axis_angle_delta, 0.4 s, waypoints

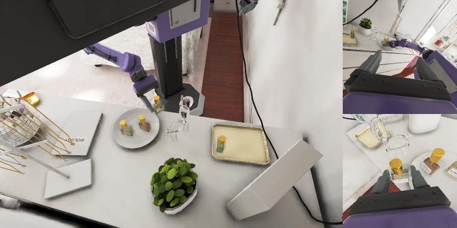R 484 -382 71, 81 9 -57, 11 -99 0, 56. L 347 107 291, 9 -99 -7, -93 -11 35, 94. Camera 918 -541 619, -53 27 -80, 53 85 -7

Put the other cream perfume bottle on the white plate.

right position: -2.4 -7.8 0.8; rotation: 0.00 0.00 -1.00 14.8; gripper: 4.4
left position: 0.0 0.0 0.0
